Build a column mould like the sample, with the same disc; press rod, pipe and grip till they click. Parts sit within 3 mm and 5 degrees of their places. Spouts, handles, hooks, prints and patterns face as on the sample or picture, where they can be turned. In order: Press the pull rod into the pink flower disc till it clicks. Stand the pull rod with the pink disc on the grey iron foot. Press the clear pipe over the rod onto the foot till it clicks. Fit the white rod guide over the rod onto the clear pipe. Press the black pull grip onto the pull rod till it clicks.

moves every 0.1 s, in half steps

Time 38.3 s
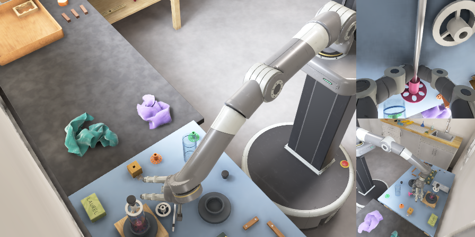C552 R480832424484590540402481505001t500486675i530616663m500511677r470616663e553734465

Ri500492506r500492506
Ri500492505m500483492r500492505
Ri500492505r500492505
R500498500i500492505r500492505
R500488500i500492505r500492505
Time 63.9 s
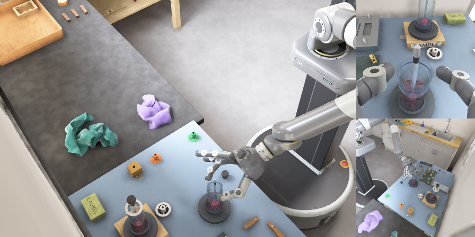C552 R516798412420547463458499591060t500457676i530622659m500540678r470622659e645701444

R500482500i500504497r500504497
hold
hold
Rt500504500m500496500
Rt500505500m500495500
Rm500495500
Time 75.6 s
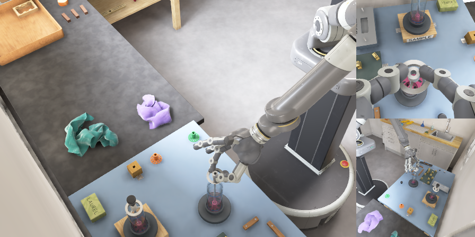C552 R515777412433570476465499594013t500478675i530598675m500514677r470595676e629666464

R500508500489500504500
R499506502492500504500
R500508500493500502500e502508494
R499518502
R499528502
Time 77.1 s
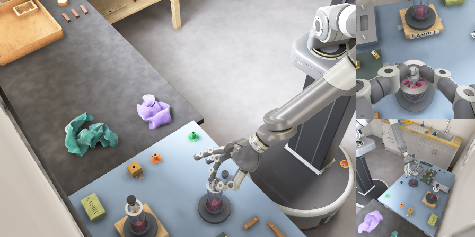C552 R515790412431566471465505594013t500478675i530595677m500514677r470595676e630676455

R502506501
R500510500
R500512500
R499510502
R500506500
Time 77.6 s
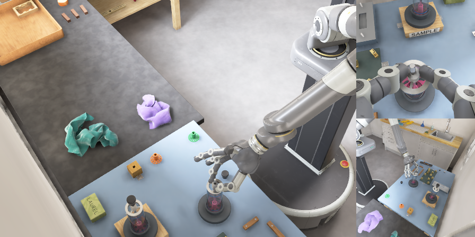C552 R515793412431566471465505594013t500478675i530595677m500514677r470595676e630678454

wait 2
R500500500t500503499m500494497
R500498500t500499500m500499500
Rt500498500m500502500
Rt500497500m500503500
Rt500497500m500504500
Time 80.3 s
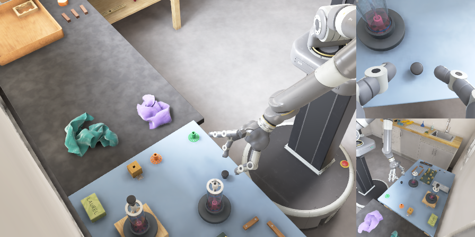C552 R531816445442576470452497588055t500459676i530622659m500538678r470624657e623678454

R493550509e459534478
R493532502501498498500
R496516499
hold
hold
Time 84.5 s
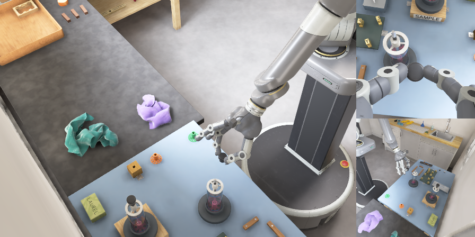C552 R521779429449577461435496576019t500477675i530595676m500520677r470595676e612650485

R475444432500490500500
R472466429498492499500
R474492436498494499500
R482510449500494500500
R491520470
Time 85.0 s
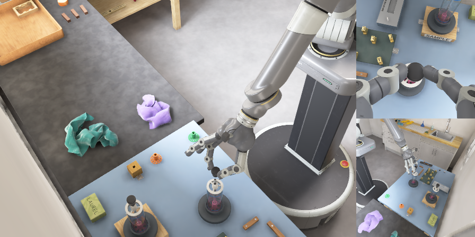C552 R515774412452577458430495571019t500477675i530595676m500520677r470594676e600650489

R497522488
R501514498
hold
hold
hold
hold
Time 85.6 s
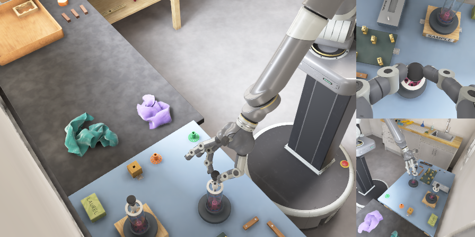C552 R515777412452577458430496571019t500477675i530595676m500520677r470594676e600652486

hold
hold
R500502500
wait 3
R500502503
R499506502497500500500
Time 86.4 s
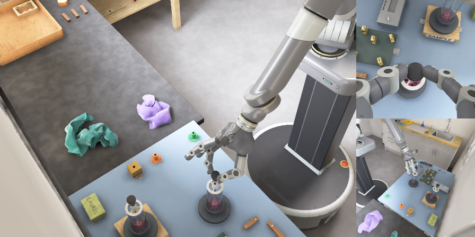C552 R515777412452577458430496571019t500477675i530595676m500520677r470594676e600653486

R500512500
R501516498
R500516500
R499516502
R500514500e507510482
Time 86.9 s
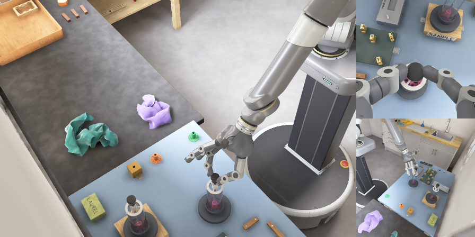C552 R515781412452577457430496571019t500477675i530595676m500520677r470594676e600655482

R501512498
hold
R499510502
hold
hold
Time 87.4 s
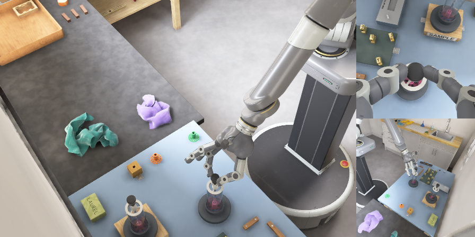C552 R515782412452576457430497571019t500477675i530595676m500520677r470594676e601655480

R500504500t500519493m500469486
R500498500t500507498m500489496
Rt500499500m500501500
Rt500498500m500502500
R502500501t500497500m500502500
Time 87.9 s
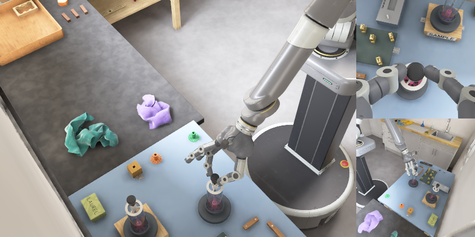C552 R515782412452576457430496571024t500476675i530595676m500522678r470594676e601655481

Rt500496500m500503500
R500494500t500494500i500514492m500506500r500514493
R500490500i500519489m500505500r500520489
R500492500t500498500i500520488r500517490
Ri500517488r500515490
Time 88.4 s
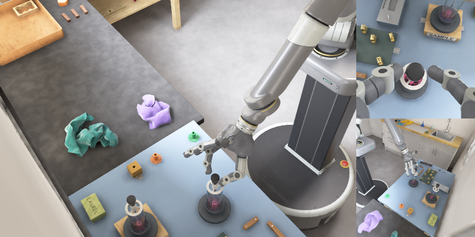C552 R515780412452577457430496571035t500470675i530612667m500528678r470611667e601654482

Ri500512491r500511492
Rr500509493
Rt500503500i500504496m500496500r500506495
Rt500504500m500495500
Ri500501499
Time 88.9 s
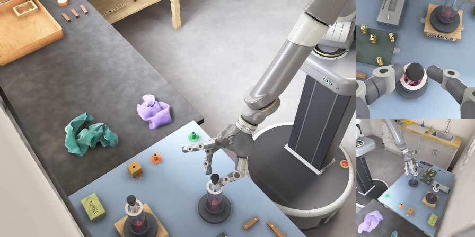C552 R515780412452576457430496571031t500472675i530622660m500526678r470624657e601654482

Rt500504500m500495500
Rt500504500m500495500
Rm500495500
Rt500504501m500495500
Rt500504499i500501499m500492497r500499501
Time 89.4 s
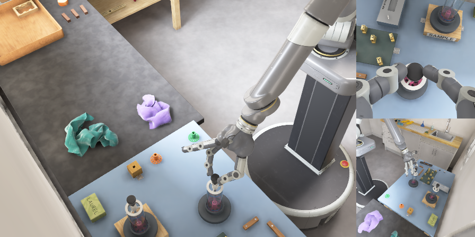C552 R515780412452576457430496571021t500476676i530623659m500521679r470625657e601654482

Rt500514495i500498501m500477490r500495504
Rt500523489i500494505m500464481r500493506
Rt500525488i500492506m500462479r500493506
Rt500526488i500494505m500461479r500492506
Ri500495503r500492506
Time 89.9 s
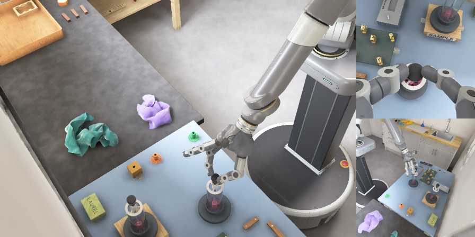C552 R515780412452576457430496571017t500478675i530611668m500519677r470615665e601654482

Ri500498501r500492506
Ri500498501r500492505
Ri500494504r500492505
R500506500
R500512500i500495503r500493504
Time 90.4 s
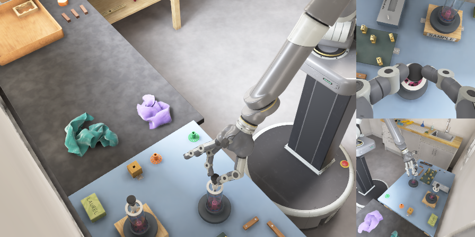C552 R515780412452576457430496571017t500478675i530604672m500519677r470605672e601654482

R500516500
R500522500
R501526498i500499500r500497501
R500530500
R500534500i500498501r500497501
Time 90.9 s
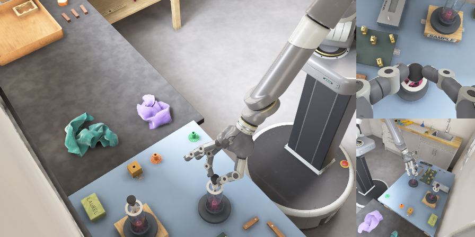C552 R515781412451575456430497571017t500479674i530601673m500519677r470598675e602655480

R500534500i500496502r500496502
R500536503
R499538502
hold
hold
R502518501t500518493i500499500m500469486
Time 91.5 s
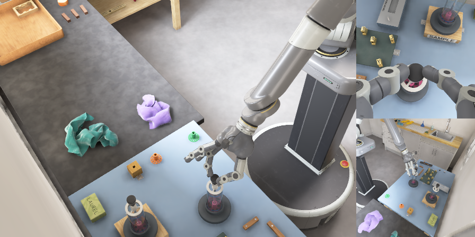C552 R515781411451575456430497571017t500479674i530598675m500520677r470595677e602656479

R503504502t500506498m500488497
R499500502t500499500i500501500m500501500
R499500502t500498500i500501500m500502500
Rt500498500m500503500
Rt500496500m500503500
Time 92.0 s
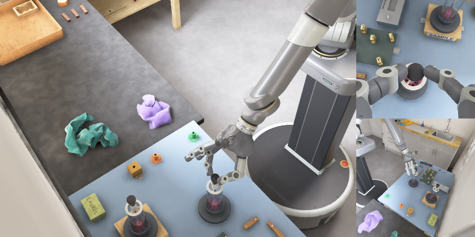C552 R515781412452576457430496571023t500476675i530598675m500522678r470594677e601655482

Rt500486500i500513492m500514500r500515492
Rt500477501i500516490m500522500r500517491
Ri500516490m500520500r500517490
Ri500515489m500512500r500514490
R502498501i500511491r500512491
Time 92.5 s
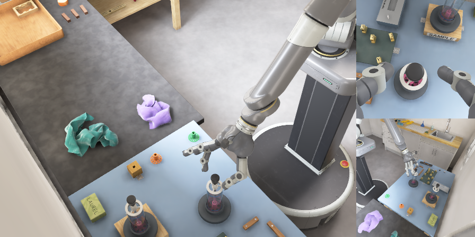C552 R515781412452576457430496571066t500455676i530616664m500544678r470614666e601655482

R505484504i500508493r500510491
R511468509
R524452522r500503497
R538444536i500501499
R551448546
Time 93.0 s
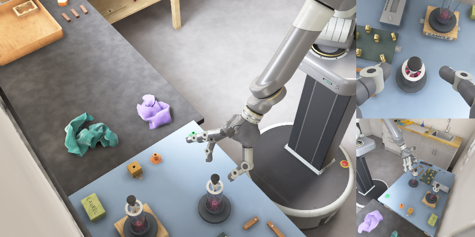C552 R520771417452576457430496571069t500453676i530624657m500545678r470621661e605648493

R555458549
R549468544r500505496
R539478534
R530486527r500503497
R525488523
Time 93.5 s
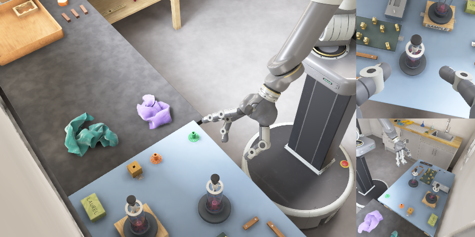C552 R532762427452576457430497571069t500453676i530624657m500545678r470625657e617641507

R522490520
R514494514
R508498506
hold
hold
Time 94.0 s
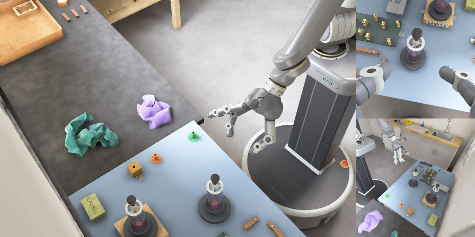C552 R536761430452576457430496571069t500453676i530624657m500545678r470625656e620640511

hold
hold
hold
hold
hold
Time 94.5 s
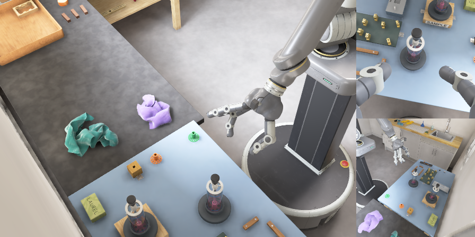C552 R536761431452576457430496571069t500453676i530624657m500545678r470625656e620640511

hold
hold
hold
hold
hold
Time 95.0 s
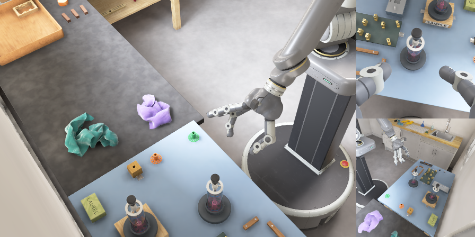C552 R536761431452576457430496571069t500453676i530624657m500545678r470625656e620640511

done
